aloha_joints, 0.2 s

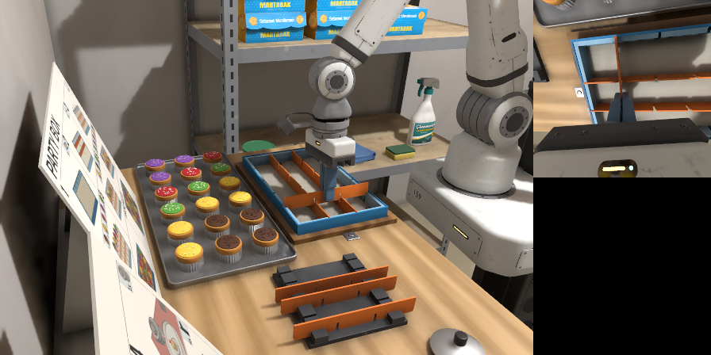R joints 0 15 132 11 35 -15, 430 26 820, -2 11 -99, 10 -99 -11, 1. Torso joints 381. Base. Camera 760 723 1250, -25 -85 -46, -96 27 2
[-0.003, 0.253, 2.299, 0.191, 0.613, -0.257, 0.01, 0.381, 0.000, 0.000, 0.000]

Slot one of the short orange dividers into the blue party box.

[-0.052, 0.255, 2.306, 0.077, 0.585, -0.114, 0.00, 0.381, 0.000, 0.000, 0.000]
